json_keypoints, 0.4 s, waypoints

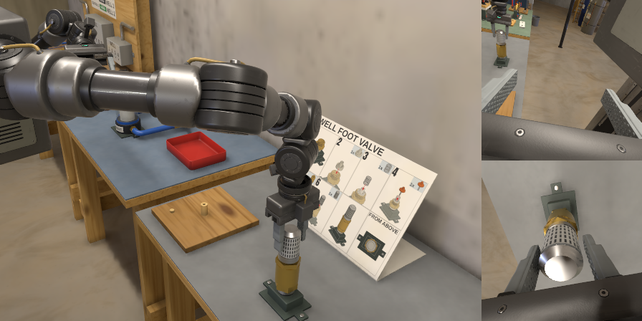R 476 -539 961, 0 0 -100, 100 -8 0, 54. L 358 118 1190, -34 -92 -22, -94 34 4, 110. Camera -145 -1073 1601, 58 66 -48, 75 -66 2
{"right": {"points": [475.5, -538.8, 1080.5, 438.7, -536.3, 960.4, 512.6, -542.1, 960.6]}, "left": {"points": [398.7, 228.0, 1216.4, 297.0, 140.1, 1192.8, 419.3, 96.3, 1187.3]}}

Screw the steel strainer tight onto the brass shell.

{"right": {"points": [475.0, -538.9, 1080.2, 447.7, -537.1, 960.2, 502.1, -541.5, 960.1]}, "left": {"points": [398.7, 227.8, 1216.4, 297.1, 139.8, 1192.8, 419.3, 96.0, 1187.3]}}
